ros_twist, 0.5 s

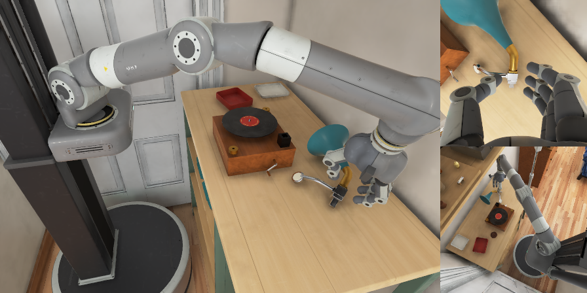R 693 -360 80, 10 32 -94, 70 -69 -16, 48, tips 0 -36 176, 30 34 178, 0 35 178, -30 34 178. Base. Camera 282 -742 550, 17 77 -62, 98 -21 1

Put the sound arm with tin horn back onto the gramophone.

twist: {linear: {x: 0.005, y: 0.027, z: -0.065}, angular: {x: -0.01, y: -0.01, z: -0.05}}
gripper: {position: 0.047}
thumb: {thumb_x: 0.000, thumb_y: 0.000, thumb_z: 0.000}
index: {index_x: 0.000, index_y: 0.000, index_z: 0.000}
middle: {middle_x: 0.000, middle_y: 0.000, middle_z: 0.000}
ring: {ring_x: 0.000, ring_y: 0.000, ring_z: 0.000}
cmd_vel: {linear: {x: 0.000, y: 0.000}, angular: {z: 0.000}}
